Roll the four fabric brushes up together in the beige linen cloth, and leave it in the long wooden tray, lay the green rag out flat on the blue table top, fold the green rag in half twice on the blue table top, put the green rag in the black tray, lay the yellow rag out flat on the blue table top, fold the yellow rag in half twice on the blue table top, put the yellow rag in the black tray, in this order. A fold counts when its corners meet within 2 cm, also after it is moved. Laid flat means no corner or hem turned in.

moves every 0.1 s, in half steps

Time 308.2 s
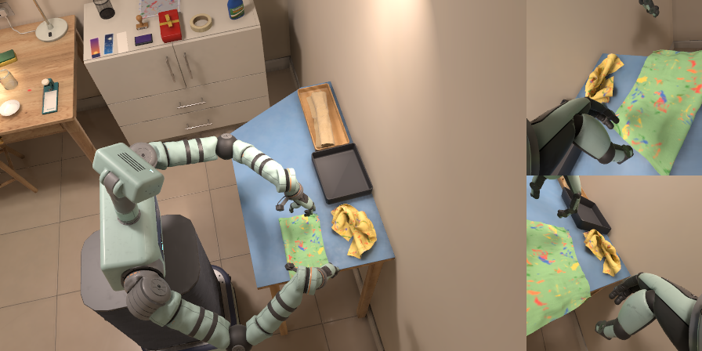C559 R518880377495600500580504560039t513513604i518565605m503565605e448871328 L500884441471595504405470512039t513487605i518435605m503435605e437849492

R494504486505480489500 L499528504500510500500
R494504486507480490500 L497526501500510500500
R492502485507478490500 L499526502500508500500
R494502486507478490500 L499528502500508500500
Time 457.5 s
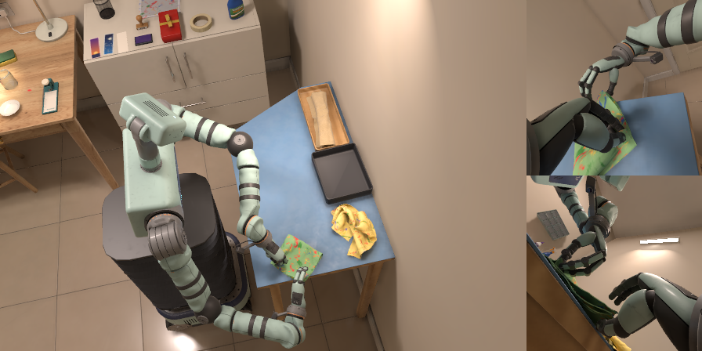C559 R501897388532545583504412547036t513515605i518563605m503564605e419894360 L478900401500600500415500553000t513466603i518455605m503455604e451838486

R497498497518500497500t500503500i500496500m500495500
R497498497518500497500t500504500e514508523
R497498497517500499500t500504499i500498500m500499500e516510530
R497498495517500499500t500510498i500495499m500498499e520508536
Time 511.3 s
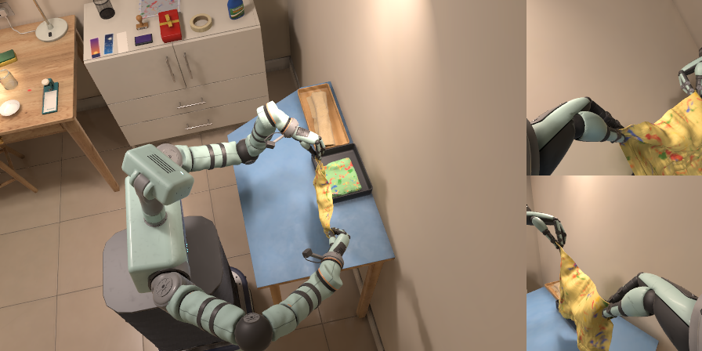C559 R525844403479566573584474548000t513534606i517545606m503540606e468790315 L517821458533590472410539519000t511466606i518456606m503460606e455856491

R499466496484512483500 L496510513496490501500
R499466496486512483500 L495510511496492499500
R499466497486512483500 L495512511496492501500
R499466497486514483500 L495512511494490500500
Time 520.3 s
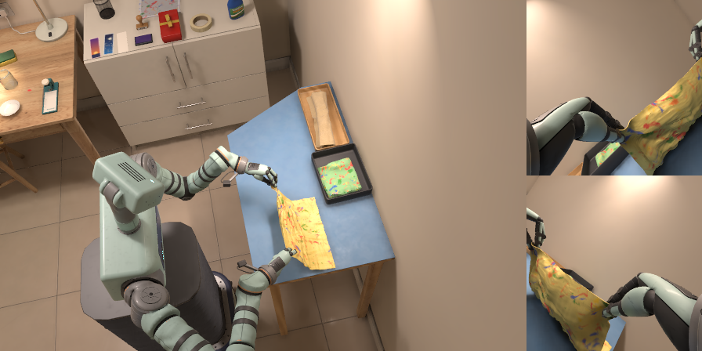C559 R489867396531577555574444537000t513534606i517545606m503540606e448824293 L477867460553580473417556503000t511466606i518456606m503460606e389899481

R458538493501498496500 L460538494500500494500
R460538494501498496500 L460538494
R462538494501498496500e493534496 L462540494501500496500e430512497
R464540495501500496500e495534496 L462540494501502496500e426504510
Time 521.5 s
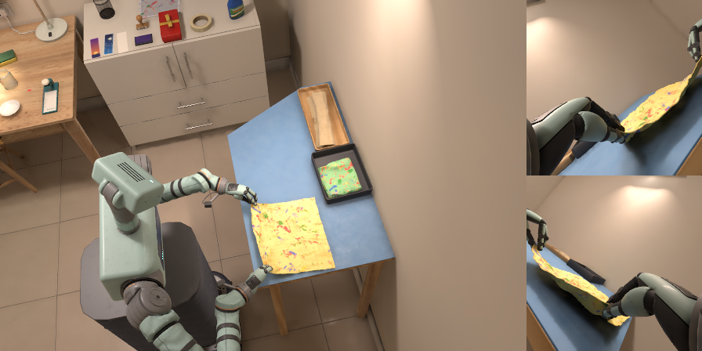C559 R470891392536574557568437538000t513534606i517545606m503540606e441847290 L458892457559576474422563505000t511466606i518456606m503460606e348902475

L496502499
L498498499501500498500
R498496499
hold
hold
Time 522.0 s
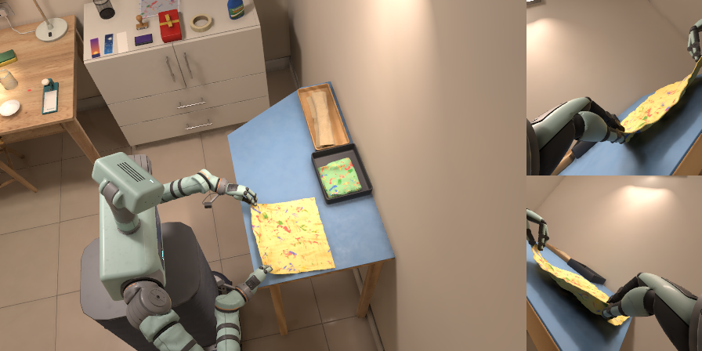C559 R470892392536574557568437538000t513534606i517545606m503540606e441847290 L458892457560576474423563505000t511466606i518456606m503460606e347902475

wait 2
R496500501 L496500501
R491504501499500497500 L491504501
R487508500497500497500 L489508501503498499500
R485510500497500497500 L487510500504498499500
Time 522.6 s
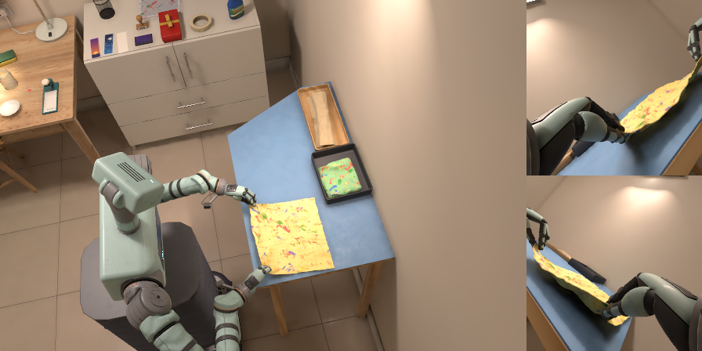C559 R469893392537574556567437539000t513534606i517545606m503540606e441849290 L457893457560576474423563505000t511466606i518456606m503460606e345902475

R485512500495500496500 L485512500504498499500
R487512500494500498500 L485512500504498499500
R487512500494500498500 L487512500504498499500
R487512500495500496500 L487512500504498499500
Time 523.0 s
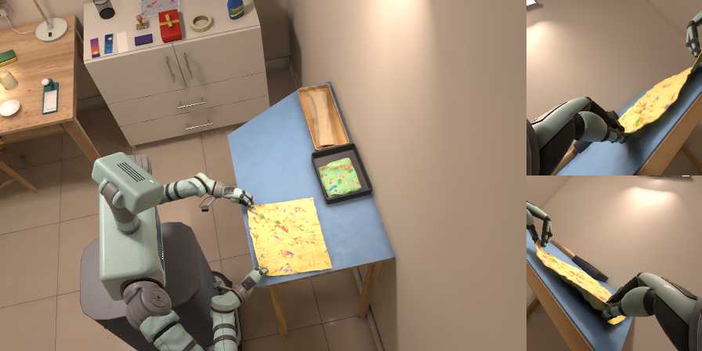C559 R466897392538575553566437541000t513535606i517545606m503540606e440851290 L454897457561576478423563506000t511466606i518456606m503460606e341901473

R489508501495500496500 L490510499504500501500
R491504501 L492506500502500501500
R496502501498500499500
hold
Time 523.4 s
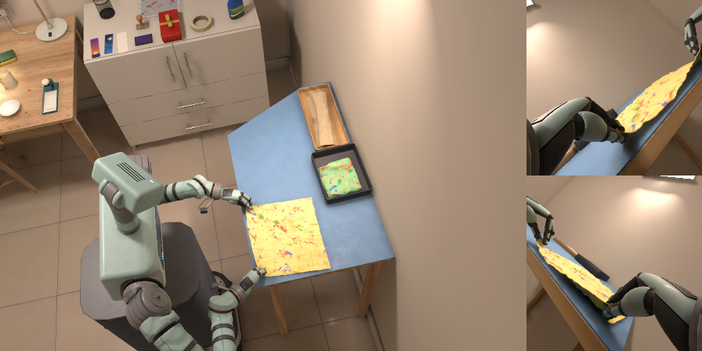C559 R465899392540576551565437543000t513535606i517545606m503540606e440853291 L453899457561577480423563507000t511466606i518456606m503460606e338900472

L498498499
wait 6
Rt501514496i500492497m500497498 Lt502487496i499510496m500503498
Rt500504498i501500499m500504499 Lt502497499i500502499m500495500
Rt500492499i501510500m500513500 Lt502508499i500492499m500487500
Rt499487499i500513500m500513500 Lt502512499i500489499m500487500
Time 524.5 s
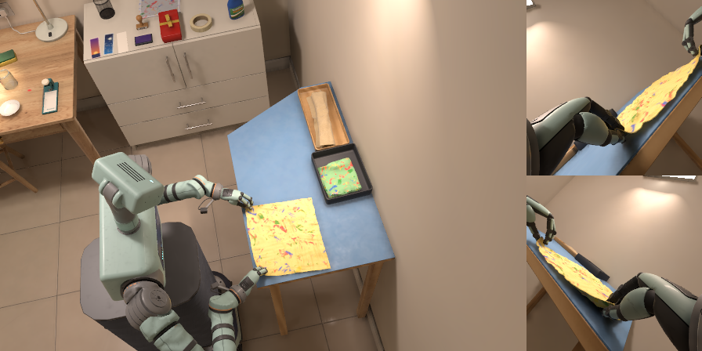C559 R465899392540576551565437543003t513533605i518549606m503547605e440853291 L453899457561577480423563507002t512467605i518453606m503453605e338900472

Rt499486498i500510499m501514500 Lt501514498i500487499m500487500
Rt499491499i500505499m500507500 Lt500508499i500493500m500493500
Rt500497500i500500499m500503500 Lm500497500
hold
hold
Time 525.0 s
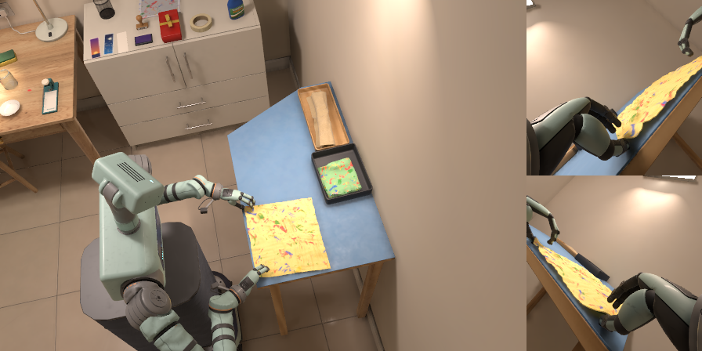C559 R465899392540576551565437543022t512522605i518556605m503557606e440853291 L453899457561577480423563507022t513478604i518443605m503444605e338900472

hold
R497498501
hold
R496498501 L496496501
R494496498 L494496500
R492496498e502496501 L490496499
R488496498e502496501 L488496498
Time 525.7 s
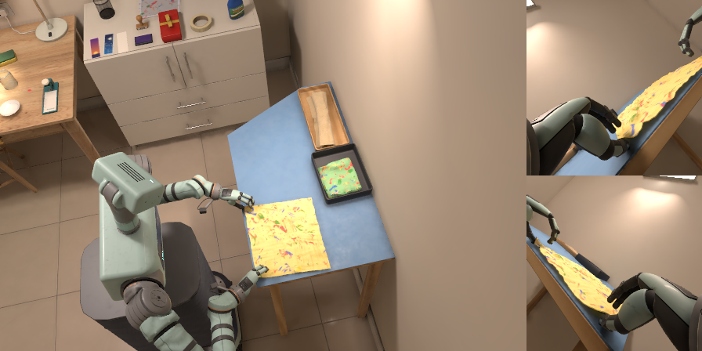C559 R464899392540576551565437543021t513522605i518556605m503557606e440853291 L452899457561577480423563507022t513478604i518444605m503444605e337900472

R484494499 L486496498
R482494498 L482496497
R482496497 L482496497
R484496497 L482496497
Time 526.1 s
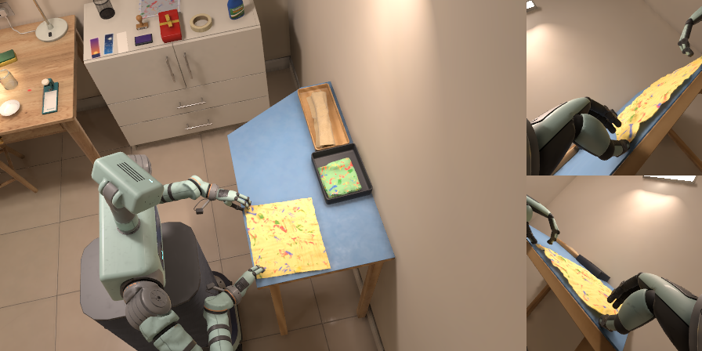C559 R460898391540576551565437543021t513522605i518556605m503557606e439853290 L448898456561577480423563507022t513478604i518444605m503444605e334898472

R485496500 L486496498
R490496499 L490496499
R494496500 L494496500
R496496501
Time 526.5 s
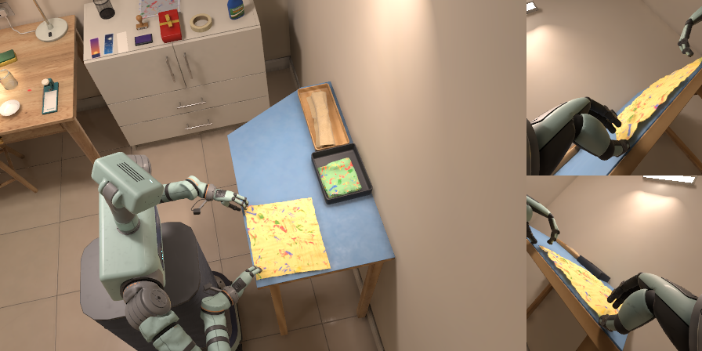C559 R458898391540576551565437543021t513522605i518556605m503557606e438854290 L446898456561577480423563507022t513478604i518444605m503444605e332897471

hold
hold
R499496497498500499500t500498500i500502501m500502500 L498496499502498501500t500503500i500497500m500497500
R499496497496500499500t500492500i500508501m500507500 L497496497504498501500t500509500i500491500m500491500
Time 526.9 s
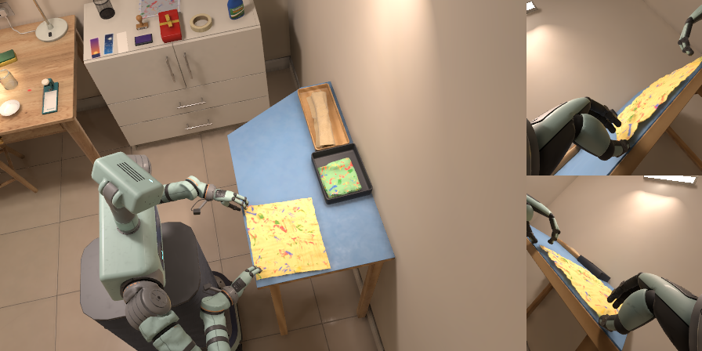C559 R458898391540576551565438543022t513522605i518557605m503557606e438854290 L446898456561577481422563507022t513478604i518443605m503443605e332897471

R497496497494502500500t500487500i500513500m500513500 L497496495503496503500t500514500i500486500m500486500
R497496495494502500500t500483500i500516500m500516500 L499496496503494503500t500517500i500483500m500483500e506506481
R499496496494502500500t500485500i500514500m500515500 L499496497505494504500t500514500i500487500m500487500
R499496496492502500500i500509500 L499496497505494504500e507504485
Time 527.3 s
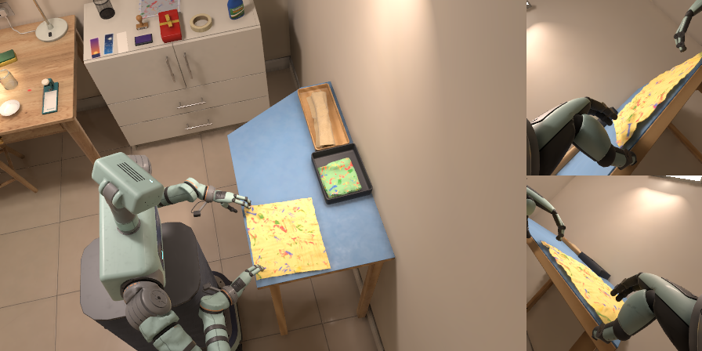C559 R458898390540579547566440545054t512506605i518573606m503573606e439853290 L446898455559579486421560506056t513495604i518426606m503426606e332898466

R497494495492502500500 L499494496503494503500
R496496499491502501500e498504499 L497496495503496505500e509504459
R491498510491500501500e444564485 L497498495503496505500e512504407
R495496503492500500500e372618473 Le518496374
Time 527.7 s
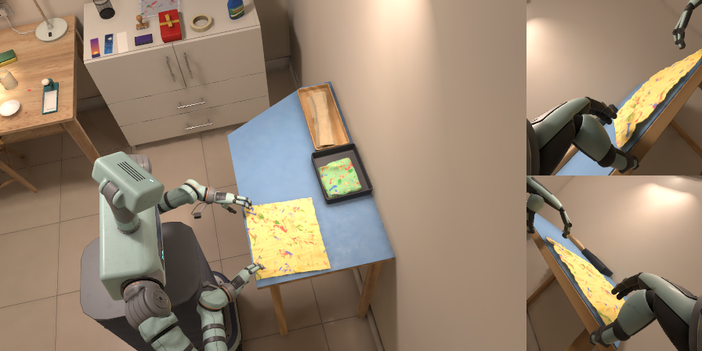C559 R457898390540583540567444550063t512501605i518577606m503578606e434858289 L446897454557582490418557504063t513499604i518423605m503423606e334899455

R498494493492502498500e336638489 Le515494412
R502492486492504498500e327632523
R503494490494504498500e333620557 Le504500489
R502496492495504496500e348602584
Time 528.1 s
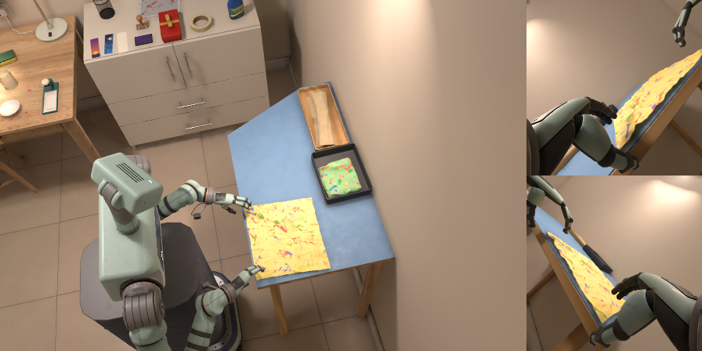C559 R458897388540584535567446551063t512501605i518577606m503578606e399886292 L446897454557582490418557505063t513499604i518423605m503423606e336898443

R502498492495504496500e375576593
R500496494494502498500e411548585 L500496500
Re450524552
R498498499
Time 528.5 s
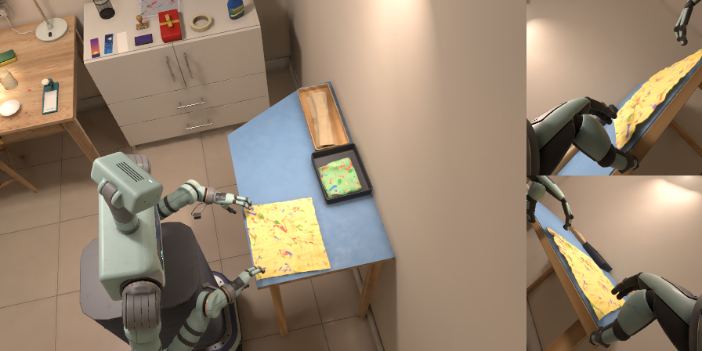C559 R458897386542585532567447552063t512501605i518577606m503578606e379898308 L446897454557582490418558504063t513499604i518423605m503423606e337898443

hold
R500498500
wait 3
L499498502
hold
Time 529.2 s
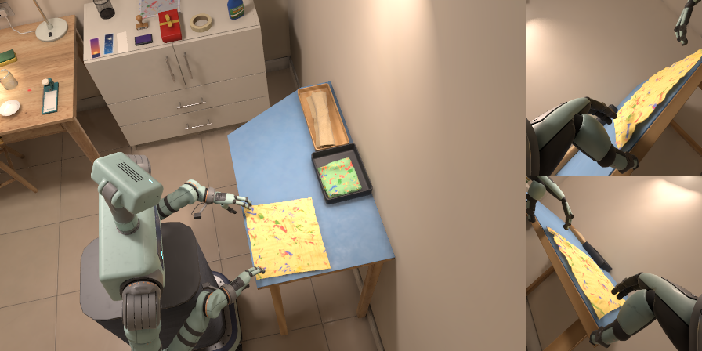C559 R458897386542585532567447552063t512501605i518577606m503578606e379898309 L446897454557582490418557504063t513499604i518423605m503423606e337898443

hold
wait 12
Re493506510
R503496505 L503496503 B498499500
R508496509 L508496509 B496497500
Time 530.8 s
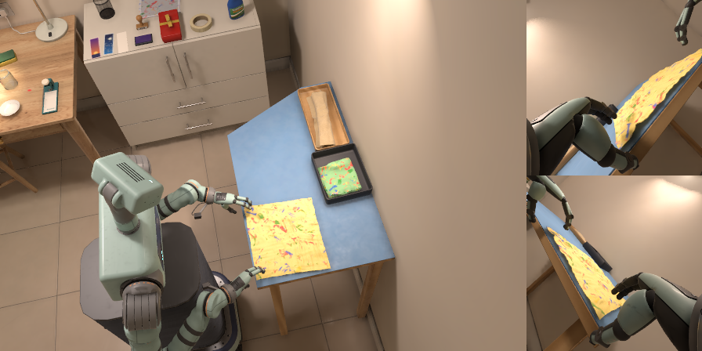C559 R458897386542585532567447552063t512501605i518577606m503578606e379899310 L446897454557582490418557504063t513499604i518423605m503423606e337899443

R509496511 L511496512 B493495500
R513496512 L513496512 B490494500
R515496513 L513496512503500499500 B489494500
R512496514 L512498514e521508507 B490494500
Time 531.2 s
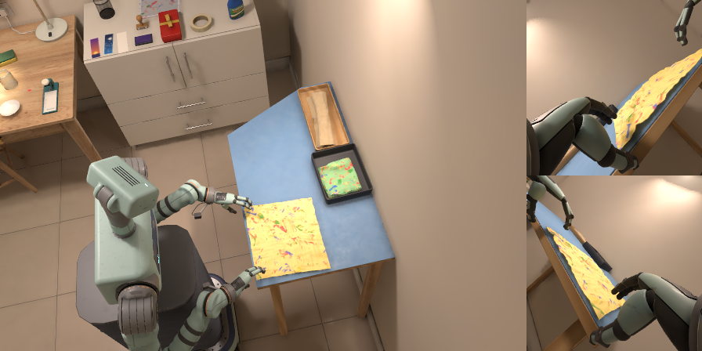C559 R459897386542585532567447552063t512501605i518577606m503578606e379900310 L447897454557582490418557505063t513499604i518423605m503423606e337901443

R514498515 L514498515 B492495500
R511498512 L513498512 B494496500
R506498506 B496498500
R501498503
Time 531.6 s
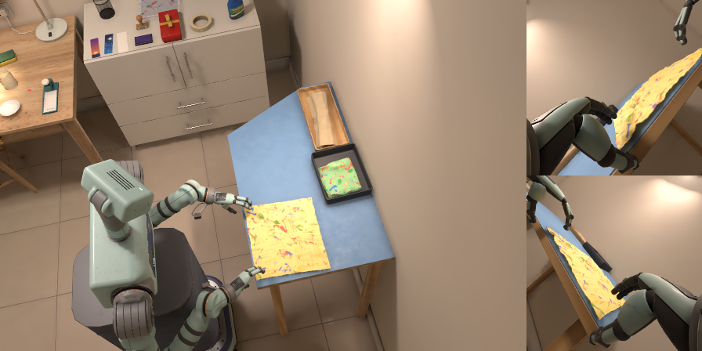C559 R458897386542585532567447552063t512501605i518577606m503578606e380901310 L446897454557582491418558505063t513499604i518423605m503423606e338902442

hold
hold
hold
hold
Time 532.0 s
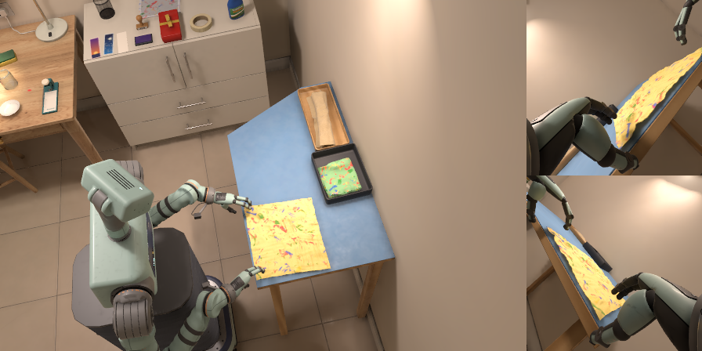C559 R458897387542585532567447552063t512501605i518577606m503578606e379901311 L446897454557582491418558505063t513499604i518423605m503423606e338902442

hold
R500506500 L499504497502498501500
R500516500 L501514496503496503500e496498499
R502524501 L504522495505494506500e494500505
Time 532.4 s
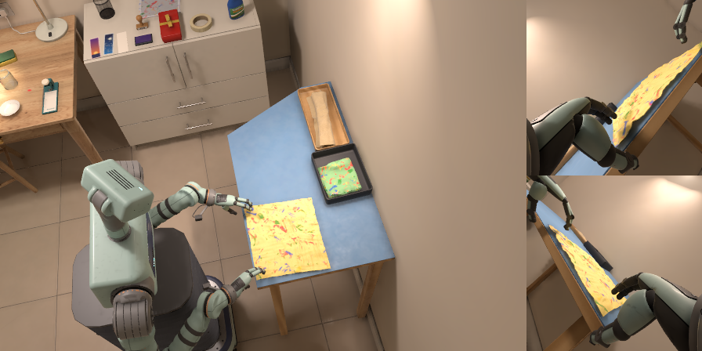C559 R458899387542585532567447552063t512501605i518577606m503578606e379901310 L447899454556582493418557505063t513499604i518423605m503423606e338902442

R504530501 L504528495506492506500e495500503
R502526501 L504524495505494506500e496500501
R500518500 L501516496503496503500e497498501
R500510500 L498510499e495500509
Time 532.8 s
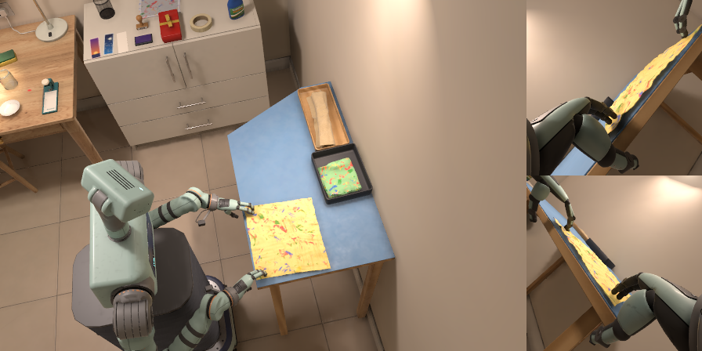C559 R459905387542585532567447552063t512501605i518577606m503578606e377901310 L448905453553585498415553503063t513499604i518423605m503423606e337902442

R498508499 L498508499e495500515
R497504501 L498504499e497500518
R497500501 L497500501e495500517
R492500500 L492498500e489498515
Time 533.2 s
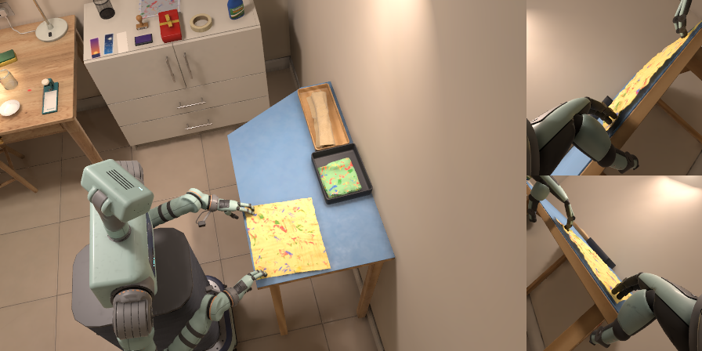C559 R459906387542585532567447552064t512501605i518578606m503578606e377901310 L447906453553585498415553503063t513499604i518423605m503423606e336902446

R484498497 L484498497e481496515
R478498495i500499499 L476498497e475494513
R476498497m500498499 L472496495e471492512
R476498497 L474496496m501500499e471490514
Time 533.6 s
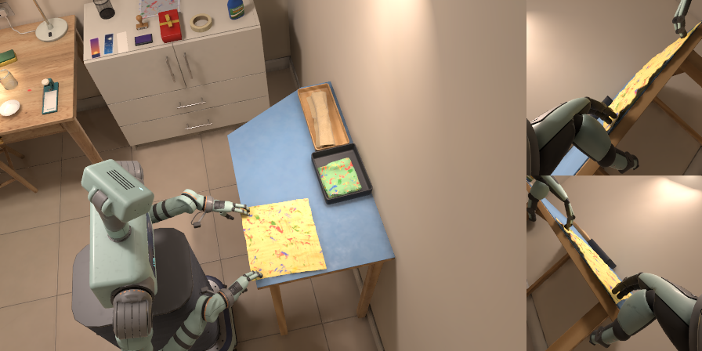C559 R455907386542585532567447552064t512501605i518578605m503579605e372900309 L443906452553585499415553503064t513499604i518423605m503422606e330900449

R480498496 L478498495e475490513
R488498498m501499500 L486498498e485494508
Le495498503
Ri500500501 Lm499500501
hold
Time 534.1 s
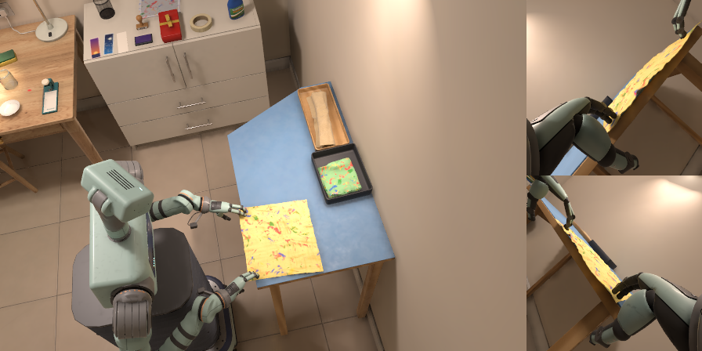C559 R453907386542585532567447552064t512501605i518578605m504577605e370900308 L440906451553585498415553503064t513499604i518423605m504422605e327899450

Rm500499501
hold
Ri500499500
R500498500 L496498499e496498507
L492498498e492496512
R500498500500502500500i500499500m499499500 L492498500e491496514
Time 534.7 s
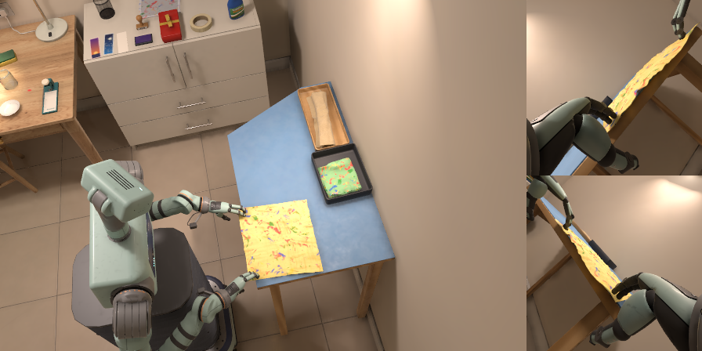C559 R453906386542585532567447552064t512501605i518577605m504577605e370900308 L440906451553585498415553503064t513499604i518423605m503422606e326898452

L494498500e493498515
Lm501501499e497498510
hold
hold
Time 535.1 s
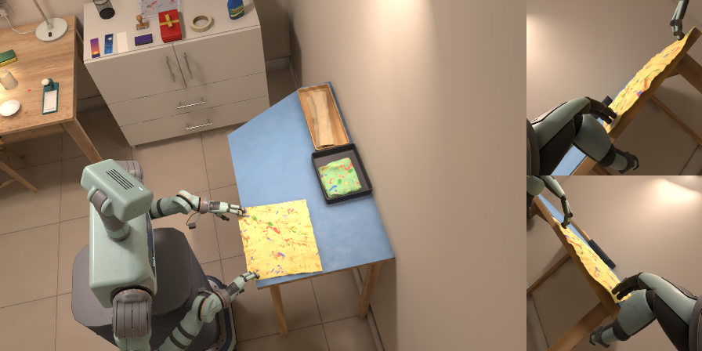C559 R453906386542585532567447551063t512501605i518577605m503577605e369900309 L439906451553585498415553503064t513499604i518423605m503423605e325898454

hold
R500492500t500504500i500495500m500494500 L500490500t500493500i500505500m500506500e505502506
R502486501t500509500i500489500m500489500 L502484501t500488500i500511500m500511501e508504513
R506484506t500510500i500488500m500488500 L509484505t500487500i500512500m500512501e515506519
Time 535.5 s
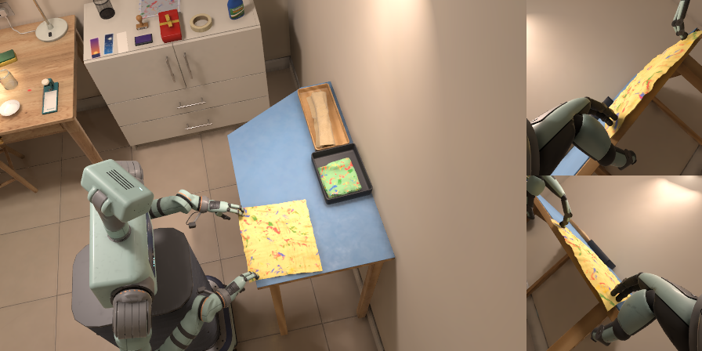C559 R453905386542585532568447551051t513506605i518570605m503570605e370900309 L439905451553585498415553503049t513492604i518430605m504430605e326899455

R511484512t500509500i500488500m500488500 L516486509t500488500i500512500m500512500e524508524
R512488523t500509500i500495500m500495500 L526490512t500499500i500501500m499500500e533512535
R512494529t500509500i500495500m500494500 L531494514t500495499i500503499m500502499e537512541
R515494526t500500499m500498499 L529494509t500498500i500504500m500504500e535510534
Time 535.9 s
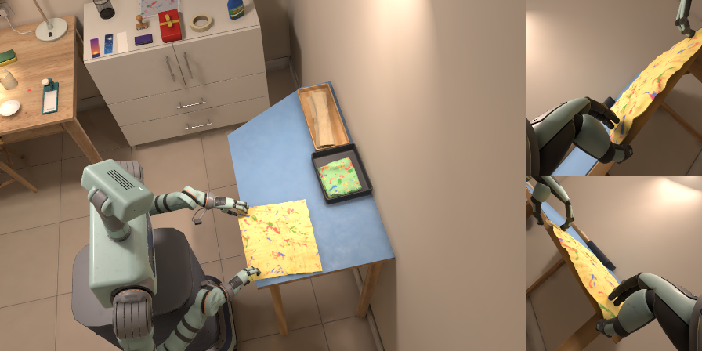C559 R456904390542585532568447551034t513515605i518562605m503562606e374902314 L444903454553585498415553503038t513485604i518435605m504435605e332901462

R518492516t500505499i500492499m500495499 L522492503t500497500m500505500e530506524
R513490506t500500499i500499500m500499500 L515490500t500497500i500504500m500504500e521504519
R506488500t500506499i500497499m500499500 L506488500t500496500m500501500e514500517
R501486498t500501500i500502500 L498486499t501490499i500505499m500502499e507500511
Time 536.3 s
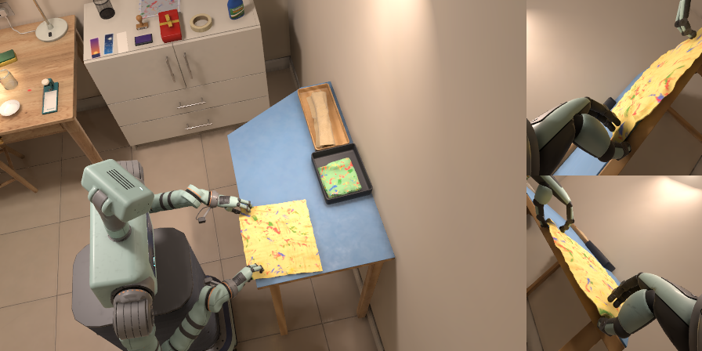C559 R459902392542585532568447551026t513519604i518557605m503559605e378903316 L448902454553585498415553503028t513481604i518441605m504440605e337902467

R496484499t500502500i500498500m500499500 L494484498t501487497i499508498m500504498e503500503
R496486499t501506499i500495499m500498499 L496486499t500493499i500504500m500503500e502500501
R497486497t500500501i500501500m500501500 L497486501t499504501i500497501m500499501e503500499
R497490497 L497490501t499507501e502500501
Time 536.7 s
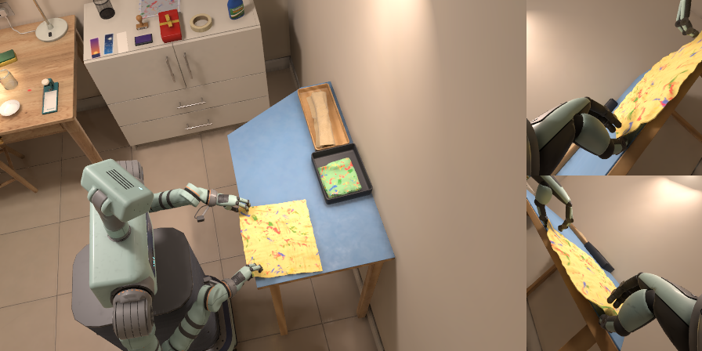C559 R459899392542585532568447551023t513522604i518556605m503558605e378903317 L448899454553585498415553503020t513476604i518444605m504442605e338902468

R499492497i500504501 L498492499t499506501e502500501
R500492500t500499500 L498492499e504502501
Le504502499
L500496500
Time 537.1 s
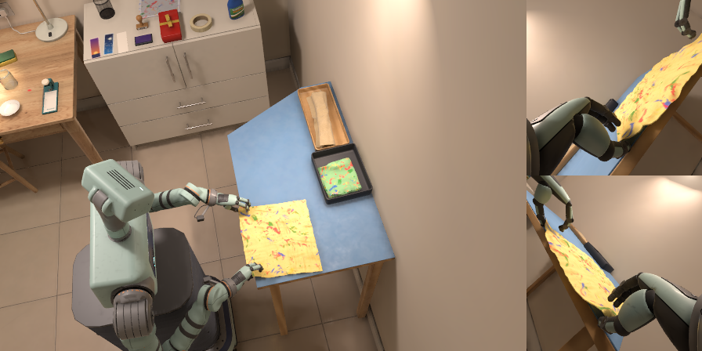C559 R459899392542585532568447551027t513520605i518559605m503559605e379904317 L448899454553585498415553503026t512480604i518442605m504441605e338902468

hold
hold
R498496499
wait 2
L496496499
L497496497
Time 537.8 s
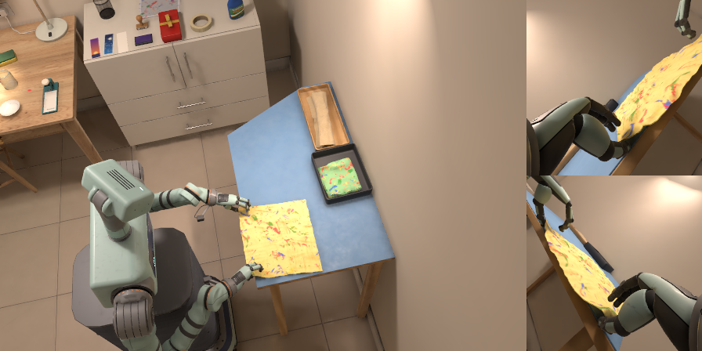C559 R459898392542585532568447551027t513520604i518559605m503559605e379904317 L448898454553585498415553503026t512480604i518442605m504441605e339902468

hold
hold
hold
R499496497503500499500t500505500i500495500m500496500 L497496501501498498500t500495500i500505500m500505500
R497498497503500497500 L497498501501500496500
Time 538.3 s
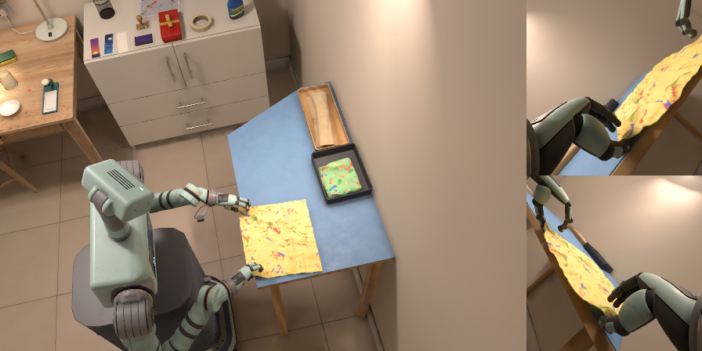C559 R459898392543584533567446551023t513522604i518557606m503558605e379904317 L448898454554584499416554502022t512478604i518444606m504443605e338902467

R497498497503500497500t500505500i500494500m500496500 L496498499499500496500t500495500i500506500m500505500
R495498496503500497500t500504500i500494500m500496500 L496498499499500496500t500496500i500506500m500505500
R495500496502500494500t500504500i500494500m500496500 L496498501499500496500t500496500i500506500m500505500
R495500496502500494500t500504500i500494500m500496500 L496500501499500496500t500496500i500506500m500505500
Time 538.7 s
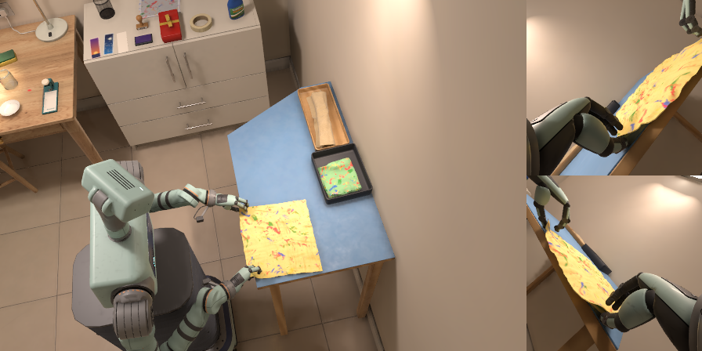C559 R458899391545582534566443550013t513526605i518551606m503553605e377903315 L447899454556583498417556502012t513474604i518450606m504448605e336902467

R495500496503500497500t500504500i500494500m500496500 L496500501500500494500t500496500i500506500m500505500
R495500496503500497500t500504500i500494500m500496500 L494500500t500496500i500506500m500505500
R495500496503500497500t500504500i500494499m500496500 L494500500501500496500t500496500i500506499m500505500
R495500496503500497500t500505500i500493498m500495500 L496500501499500496500t500496500i500507498m500506500
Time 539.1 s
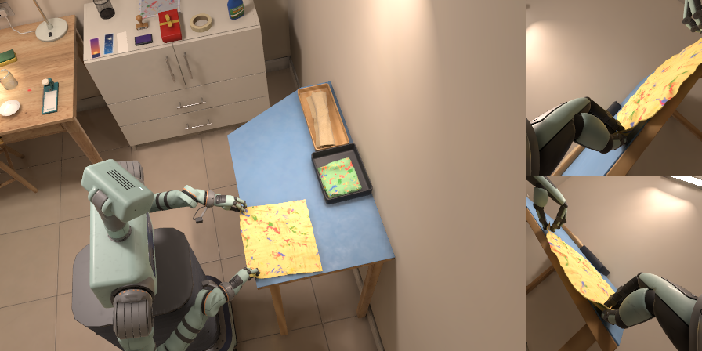C559 R458899390547581536564441549003t513531605i518544606m503549605e374902314 L447899455559581499419559502001t513469604i518456606m504454606e334901467

Rt500505500i500494498m500495500 Lt500495500m500506500
R496498499t500505500m500495500 L496498499501500498500t500495500m500506500
Rt500507500m500495500 L496498499t500493500
R498498499t500503499m500495500 Li499503499m500502499
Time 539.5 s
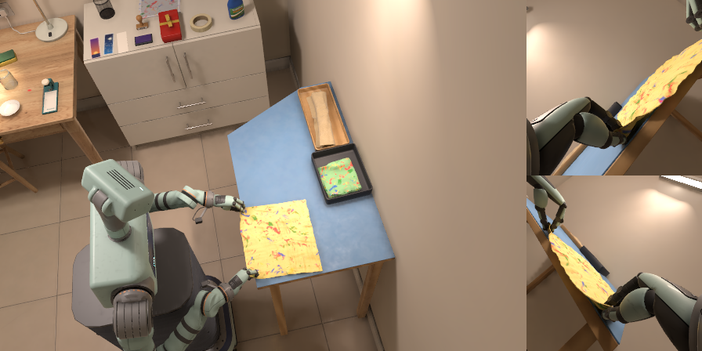C559 R457900390548580537564440548000t512532606i519542605m503543606e373902313 L446900454560580498420560502000t512468606i519458606m504460607e332900467

Ri499500500m500494500 Lt501491497i499504498m500503498
Rt501510497i499497499m501498499 Lt502487495i498508497m500506497
Rt501515496i499495498m501498498 Lt502486495i499509497
Rt501517495i499493497m501498497 Li499509497
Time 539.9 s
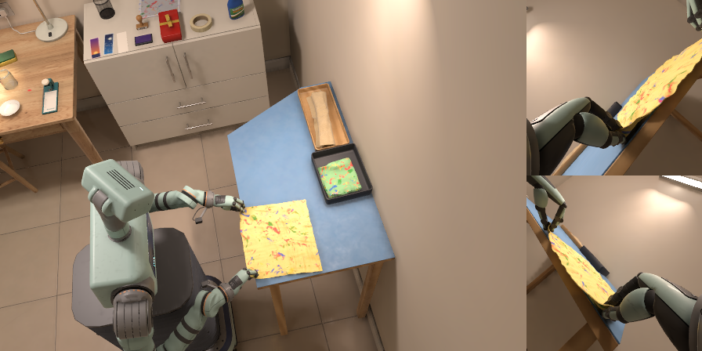C559 R457900390548580537564440548000t512533606i518543606m504543606e373902313 L446900455560580498420560502000t512467605i518458605m503461606e332900467

hold
hold
R504492499496500505500 L504492501500500506500
R508486500495500511500 L508486500498500512500
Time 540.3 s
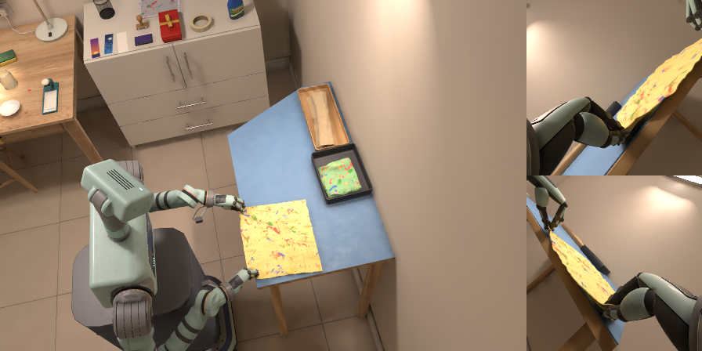C559 R458899390546581536565441549000t512534605i518544606m504543606e375902313 L447899455559581499419559502000t512467605i518459605m503461606e334901467

R512480502493500515500 L511480499497500516500
R516474503490500518500 L513474500498500520500
R516470503490502520500 L513470500499500523500
R514468502490502520500 L511468499499500523500
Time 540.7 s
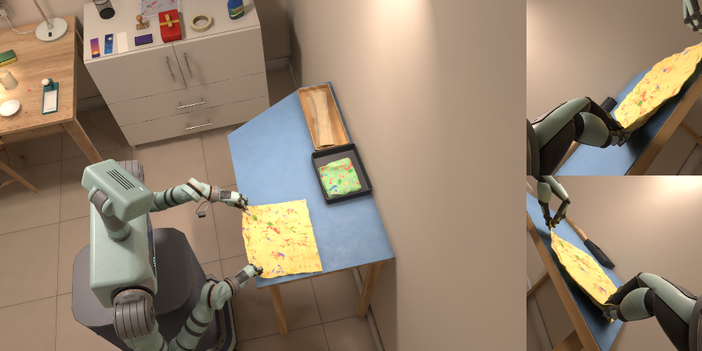C559 R461894391534590529573456552000t512535605i518544606m504543606e386904319 L449894455544590497410544501000t512467605i518458605m503461606e346904468

R510466501489502522500 L509466497497500524500
R507462498489502522500 L509464499497500524500e592506466
R508462496489502522500e573488533 L508462496497502524500e595500463
R508462496491502522500e586480521 L506460494498500527500e602492484
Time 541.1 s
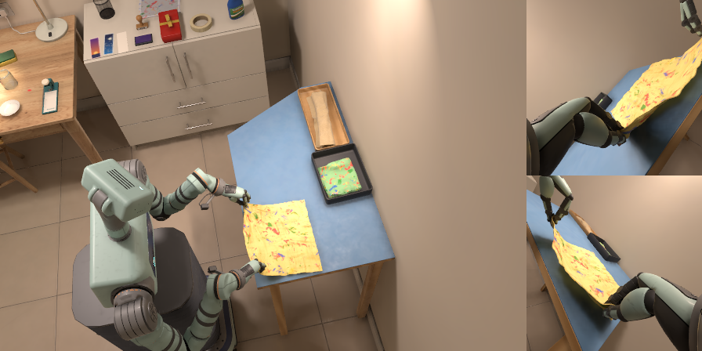C559 R463888390520595522579470554000t512535605i518544606m504543606e400903328 L451887454530595494405530501000t512467605i518458605m503461606e366905463

R508460496490504524500e588474519 L506460495498500527500e604484495
R506458495491504522500e586468519 L505458497496500526500e602478490
R504454495491504522500e579464521 L506454495497500524500e598470495
R504452493493504521500e582454505 L504450493498500520500e588456567
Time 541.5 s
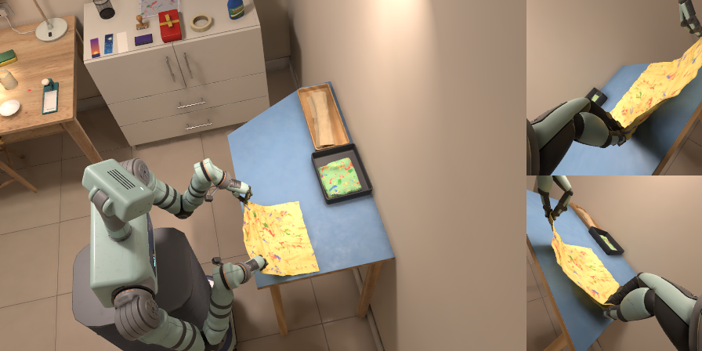C559 R464878389502599515584490553000t512535605i518544606m504543606e419897332 L453877452509599490400509501000t512467605i518458605m503461606e388901461

R502450494494504519500e591436470 L502446494497498518500e574426659
R498446493496506520500e598414441 L499446497496498520500e563392687
R494442492498508520500e593392424 L492446498493498521500e551372658
R491440489500508521500e580380424 L487442494492496518500e540368619
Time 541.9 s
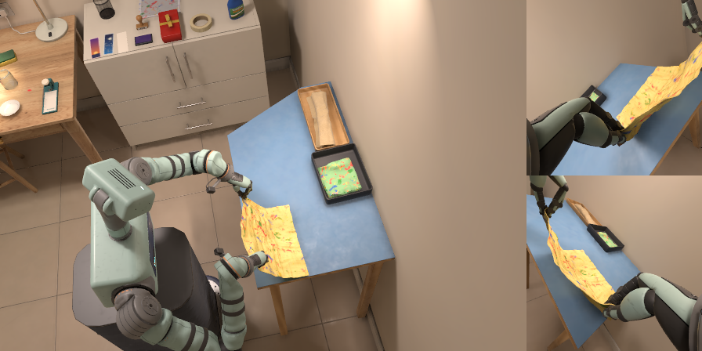C559 R464866388489599512587504549000t512535605i518544606m504543606e440878321 L452866451496599487400496499000t512466605i518458605m502461606e403879496

R485438487502508521500e560390443 L484438491490496518500e529372587
R483436486502508520500e541406463 L482436490491498516500e520380565
R483436488503508518500e530418472 L482438490491498514500e513394544
R483438488503508518500e520426475 L482440490491498514500e513412527
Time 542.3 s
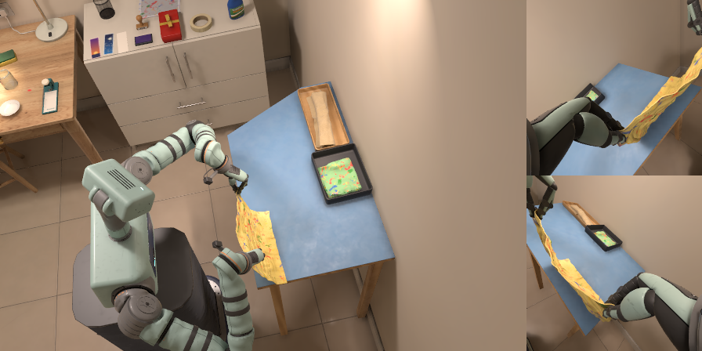C559 R460853385476596515589516543000t512535605i518544606m504543606e450855311 L449852449485597482401485497000t512466605i518458605m502461606e408851512

R479438485503508516500e514428475 L478438489490496513500e512422516
R474436483504510514500e508428473 L473436485490496512500e509428511
R471444485504508514500e503438478 L471444485493498510500e506438506
R471458487503506511500e497454482 L473458487495498509500e503452503
